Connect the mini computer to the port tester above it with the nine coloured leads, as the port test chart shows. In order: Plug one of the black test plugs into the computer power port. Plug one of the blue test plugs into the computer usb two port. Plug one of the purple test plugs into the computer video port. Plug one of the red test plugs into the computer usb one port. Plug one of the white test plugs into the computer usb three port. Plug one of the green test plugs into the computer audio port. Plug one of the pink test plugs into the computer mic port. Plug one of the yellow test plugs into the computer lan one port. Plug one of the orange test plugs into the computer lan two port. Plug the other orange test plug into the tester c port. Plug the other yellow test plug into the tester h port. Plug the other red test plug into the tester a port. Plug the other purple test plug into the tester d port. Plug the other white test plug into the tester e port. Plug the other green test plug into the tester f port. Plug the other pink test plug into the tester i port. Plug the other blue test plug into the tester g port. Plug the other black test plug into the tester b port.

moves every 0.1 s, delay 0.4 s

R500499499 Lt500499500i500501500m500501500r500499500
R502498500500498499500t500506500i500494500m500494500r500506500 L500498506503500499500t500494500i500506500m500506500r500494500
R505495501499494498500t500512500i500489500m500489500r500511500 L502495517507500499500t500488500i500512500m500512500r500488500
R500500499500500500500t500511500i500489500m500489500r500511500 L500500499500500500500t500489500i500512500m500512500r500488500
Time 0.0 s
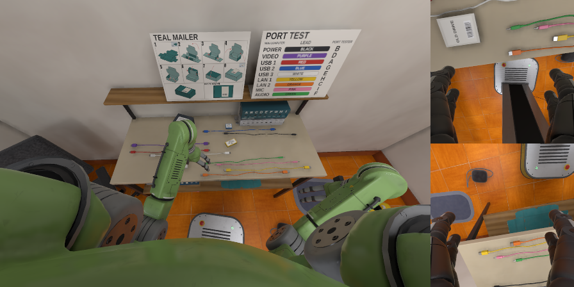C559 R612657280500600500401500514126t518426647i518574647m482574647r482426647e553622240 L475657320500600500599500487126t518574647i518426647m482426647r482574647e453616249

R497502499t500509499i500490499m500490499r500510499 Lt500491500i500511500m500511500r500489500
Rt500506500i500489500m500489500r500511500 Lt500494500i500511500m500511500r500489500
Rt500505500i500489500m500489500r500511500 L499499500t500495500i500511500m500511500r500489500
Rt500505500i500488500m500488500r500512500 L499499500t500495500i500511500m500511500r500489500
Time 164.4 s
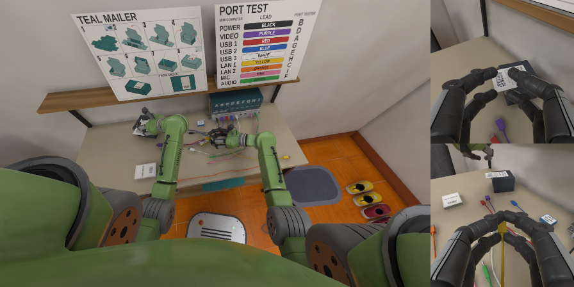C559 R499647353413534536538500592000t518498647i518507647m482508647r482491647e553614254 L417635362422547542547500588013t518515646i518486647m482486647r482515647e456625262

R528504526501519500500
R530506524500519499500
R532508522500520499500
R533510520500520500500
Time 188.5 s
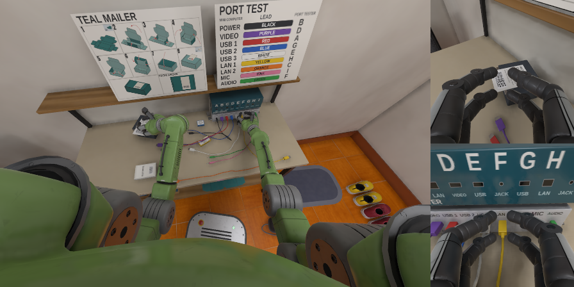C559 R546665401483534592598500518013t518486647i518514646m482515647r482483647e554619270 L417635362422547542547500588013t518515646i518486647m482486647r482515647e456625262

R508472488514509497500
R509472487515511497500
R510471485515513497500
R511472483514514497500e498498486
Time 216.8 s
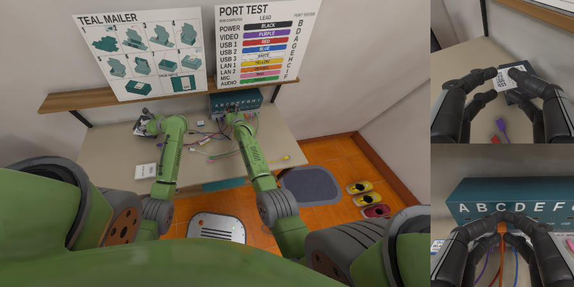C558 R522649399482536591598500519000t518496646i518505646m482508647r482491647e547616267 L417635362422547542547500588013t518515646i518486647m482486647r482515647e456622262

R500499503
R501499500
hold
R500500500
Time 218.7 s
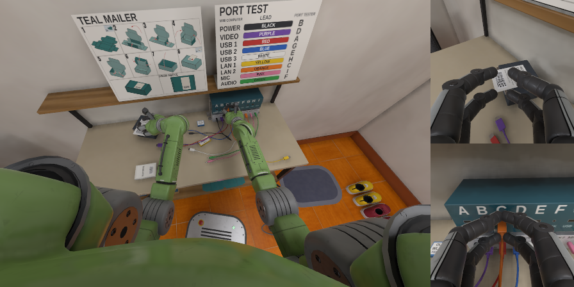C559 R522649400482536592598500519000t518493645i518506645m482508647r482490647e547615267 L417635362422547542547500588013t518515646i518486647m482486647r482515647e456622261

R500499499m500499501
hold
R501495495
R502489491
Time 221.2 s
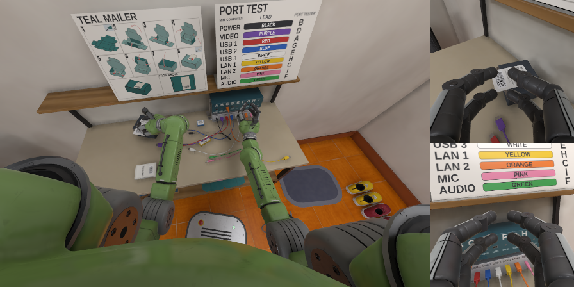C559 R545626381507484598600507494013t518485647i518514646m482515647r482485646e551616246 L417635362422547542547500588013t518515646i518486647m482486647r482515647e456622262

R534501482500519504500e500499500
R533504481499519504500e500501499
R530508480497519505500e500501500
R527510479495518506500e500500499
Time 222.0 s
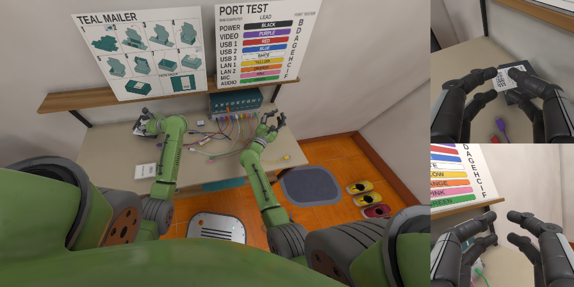C559 R576626366560485579580517443013t518485647i518514646m482515647r482485646e552617243 L417635362422547542547500588013t518515646i518486647m482486647r482515647e456622261

R513523477489513508500
R513523477489513508500
R513522477489513508500e499500503 Le500499500
R513521478489513508500e499504504 Le500498500
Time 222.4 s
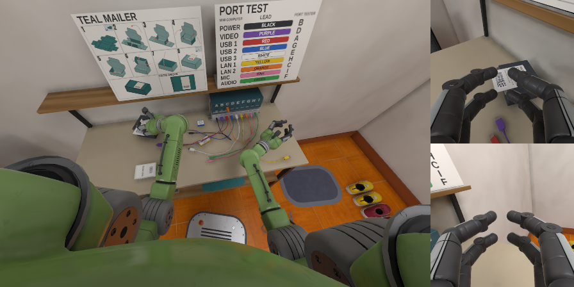C559 R586634355577501564563515424013t518485647i518514646m482515647r482485646e552617241 L417635362422547542547500588013t518515646i518486647m482486647r482515647e456621262

R513521479490512508500
R512518482491510507500
R509513486493508505500
R505508491496506503500
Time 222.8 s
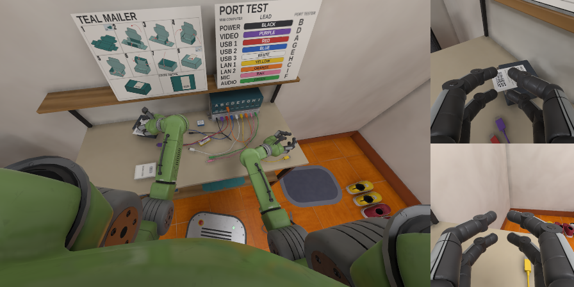C559 R592645345586521546546508411013t518485647i518514646m482515647r482485646e552616241 L417635362422547542547500588013t518515646i518486647m482486647r482515647e456621261

hold
R500500498
hold
R500499499
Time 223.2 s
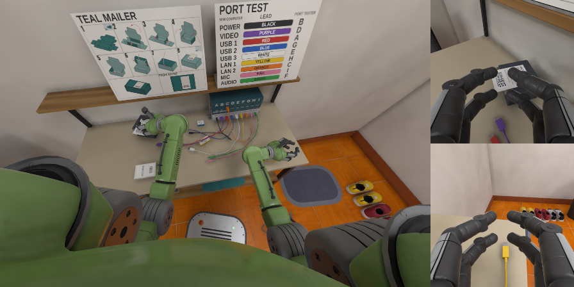C559 R596653337589533531533500405013t518485647i518514646m482515647r482485646e552617243 L417634362422547542547500588013t518515646i518486647m482486647r482515647e456620261

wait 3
R500499499
hold
hold
R500511499e500497503 Le500493500
R499525499500499500500e499502504 Le500492499
R498533499
R498536498
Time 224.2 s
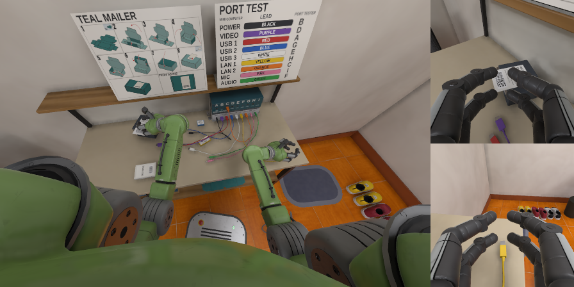C559 R596653337589534529531500405013t518485647i518514646m482515647r482485646e552616244 L417634362422547542547500588013t518515646i518486647m482486647r482515647e456620261

R499530498
R499522499500499501500
R499514499
R500509499
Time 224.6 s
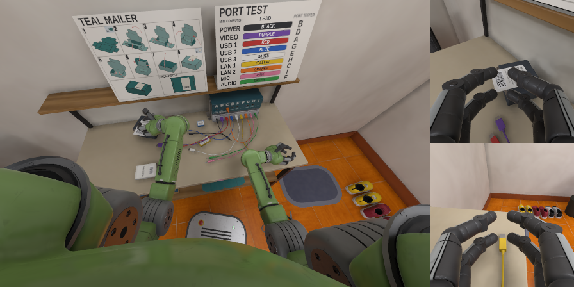C559 R596664337589534530532500405013t518485647i518514646m482515647r482485646e551619246 L417636362422547542547500588013t518515646i518486647m482486647r482515647e456620261

R503504500
R504502500
R503501500
hold
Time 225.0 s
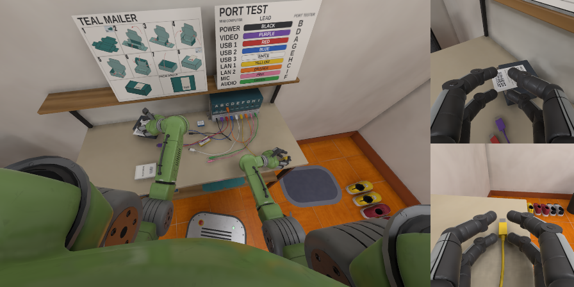C559 R596675336589534530532500405013t518485647i518514646m482515647r482485646e551623247 L417636362422547542547500588013t518515646i518486647m482486647r482515647e456620261

hold
hold
Rt500505500i500495500m500495500r500504500
hold
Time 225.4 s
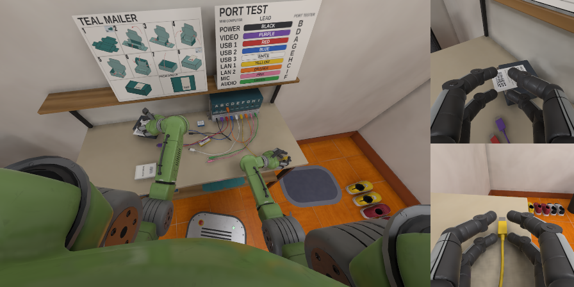C559 R597676337589534530532500405013t518485647i518514646m482515647r482485646e551623248 L417636362422547542547500588013t518515646i518486647m482486647r482515647e456620261

Rt500505500m500494500r500504500
Rt500505500i500495500m500493499r500504500
Rt500505500i500495500m500493499r500504500
Rt500505500i500495500m500493499r500504500
Rt500505500i500495500m500498499r500499500
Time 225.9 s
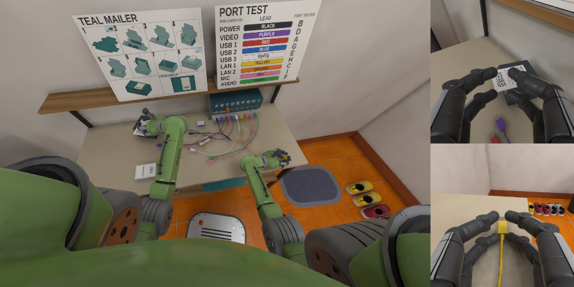C559 R597676337589534530532500405005t518490647i518511647m482512647r482488646e551623248 L417636362422547542547500588013t518515646i518486647m482486647r482515647e456620261

Rt500506500i500494500r500499500
Rt500506499i500493499
R500500499t500510495i500486493m500486494r500513495
Rt500520488i500471482m500472485r500527486
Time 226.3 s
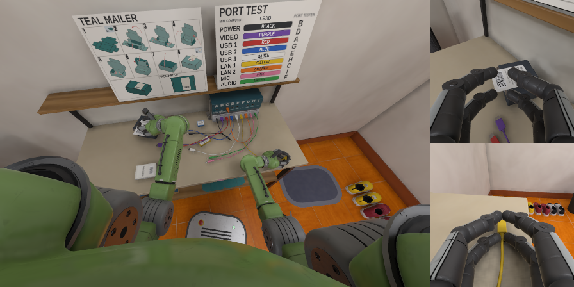C559 R597676337589534530532500405000t518494647i518507647m482509648r482490647e551623248 L417636362422547542547500588013t518515646i518486647m482486647r482515647e456620261

Rt500529480i500459469m500460473r500540474
Rt500532477i500456465m500456467r500543469
Rt500531478
Rr500543468
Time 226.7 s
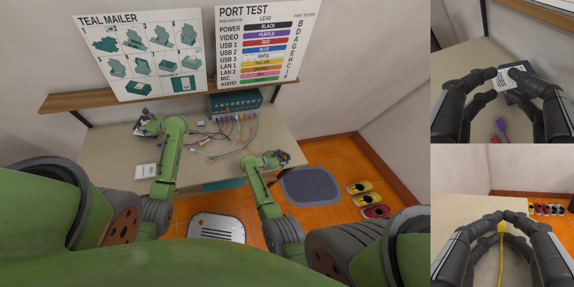C559 R597676337589534530532500405000t518496648i518507648m482508647r482490647e551623248 L417636362422547542547500588013t518515646i518486647m482486647r482515647e456620261

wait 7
R500487500
R500474502501499499500
R500463510504496498500
R500458518506493496500
R500458527508490495500
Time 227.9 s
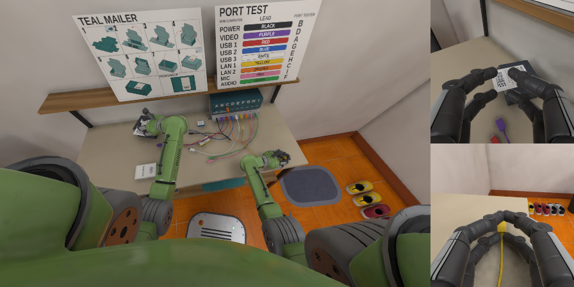C559 R597675337589535530532500405000t518498647i518506648m482508647r482490647e551623248 L417636362422547542547500588013t518515646i518486647m482486647r482515647e456620261

R499462533510488494500
R498464535510486493500
R496465534510485494500
R493466533510484494500
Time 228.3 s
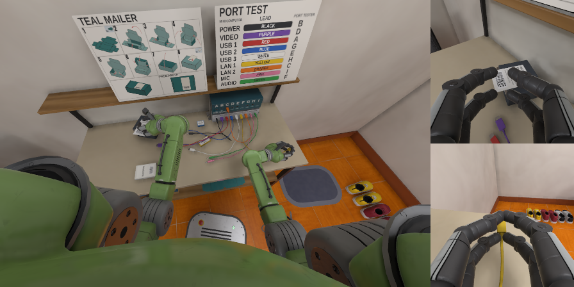C559 R597659343587529539540504408000t518498647i518506648m482508647r482490647e552620245 L417636362422547542547500588013t518515646i518486647m482486647r482515647e456620261

R491467532509484494500
R488470531508483495500
R487472530507483495500
R484475528506482495500
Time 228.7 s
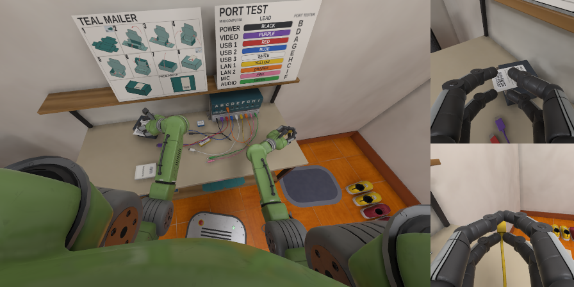C559 R595643359579514560559512420000t518498647i518506648m482508647r482490647e552620246 L417636362422547542547500588013t518515646i518486647m482486647r482515647e456620261

R483477527504482496500
R481480524503481496500
R480483522502481496500
R479489520500481497500
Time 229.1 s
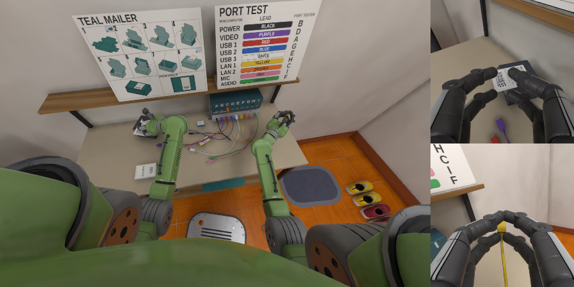C559 R590630374562501578577515438000t518498647i518506648m482508647r482490647e552621248 L417636362422547542547500588013t518515646i518486647m482486647r482515647e456620261

R480493518498481497500
R480499515496482497500
R481504513494483497500
R483508509492484497500
